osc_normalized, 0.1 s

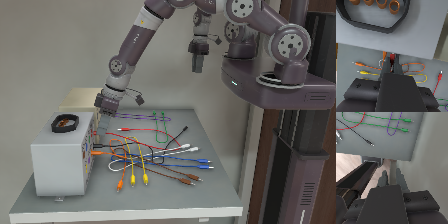R 192 -348 235, 4 2 -100, 30 -95 -1, 25. L 576 78 125, 31 0 -95, 0 -100 1, 12. Base. Camera 465 989 524, -10 -93 -34, -99 10 4

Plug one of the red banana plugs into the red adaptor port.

[0.000, 0.000, 0.000, 0.000, 0.000, 0.000, 0.47, 0.015, -0.001, 0.004, 0.002, -0.004, 0.001, 1.00, 0.000, 0.000, 0.000]
